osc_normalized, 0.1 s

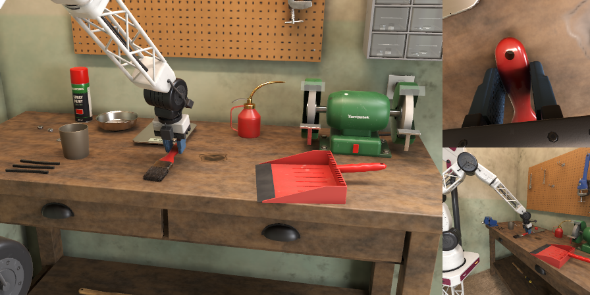R 634 370 40, 23 18 -96, 62 -78 0, 30. Camera -22 -847 551, 52 78 -35, 83 -56 0

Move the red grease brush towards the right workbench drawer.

[-0.026, -0.010, 0.007, 0.001, 0.000, 0.175, 0.99]
